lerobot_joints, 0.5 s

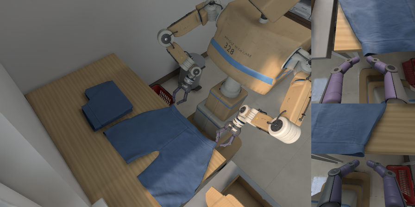R joints 66 22 -141 116 -2 -76 -132, 304 -175 28, 59 7 -81, 3 -100 -7, 16, tips 0 -17 146, 0 16 147. L joints 67 24 -142 117 -2 -78 -131, 301 199 27, 59 -3 -81, 0 -100 3, 16, tips 0 17 146, 0 -16 147. Torso joints 589. Base. Camera 988 383 1157, -40 -44 -80, -78 62 4
{"right_j1.pos": 66.4, "right_j2.pos": 22.3, "right_j3.pos": -140.7, "right_j4.pos": 115.5, "right_j5.pos": -1.5, "right_j6.pos": -76.2, "right_j7.pos": -131.9, "right_grip.pos": 13, "right_thumb_x.pos": 0.0, "right_thumb_y.pos": -17.0, "right_thumb_z.pos": 146.1, "right_index_x.pos": 0.0, "right_index_y.pos": 16.0, "right_index_z.pos": 146.6, "left_j1.pos": 66.5, "left_j2.pos": 24.5, "left_j3.pos": -141.8, "left_j4.pos": 116.6, "left_j5.pos": -2.1, "left_j6.pos": -77.7, "left_j7.pos": -131.0, "left_grip.pos": 13, "left_thumb_x.pos": 0.0, "left_thumb_y.pos": 16.6, "left_thumb_z.pos": 146.2, "left_index_x.pos": 0.0, "left_index_y.pos": -16.3, "left_index_z.pos": 146.8, "t1.pos": 588.9, "forward.pos": 0.0, "left.pos": 0.0, "turn_left.pos": 0.0}

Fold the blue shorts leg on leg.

{"right_j1.pos": 52.2, "right_j2.pos": 34.6, "right_j3.pos": -111.3, "right_j4.pos": 118.3, "right_j5.pos": -21.2, "right_j6.pos": -74.7, "right_j7.pos": -140.1, "right_grip.pos": 18, "right_thumb_x.pos": 0.0, "right_thumb_y.pos": -20.0, "right_thumb_z.pos": 146.1, "right_index_x.pos": 0.0, "right_index_y.pos": 20.0, "right_index_z.pos": 146.6, "left_j1.pos": 62.4, "left_j2.pos": 31.4, "left_j3.pos": -129.4, "left_j4.pos": 118.4, "left_j5.pos": -9.5, "left_j6.pos": -77.0, "left_j7.pos": -136.7, "left_grip.pos": 17, "left_thumb_x.pos": 0.0, "left_thumb_y.pos": 19.5, "left_thumb_z.pos": 146.2, "left_index_x.pos": 0.0, "left_index_y.pos": -19.2, "left_index_z.pos": 146.8, "t1.pos": 588.9, "forward.pos": -0.2, "left.pos": 0.0, "turn_left.pos": 0.0}
